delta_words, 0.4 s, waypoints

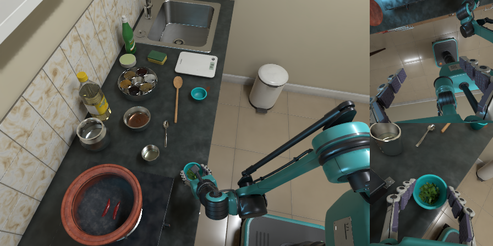R 36 880 330, -23 71 67, 95 0 32, 71. L 171 347 -78, 0 100 0, 20 0 98, 116. Camera 1770, 0 84 54, 100 0 0

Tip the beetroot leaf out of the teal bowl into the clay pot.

R right 4 up 68 away 2 tipaway 0 close 10 L right 1 tipaway 0
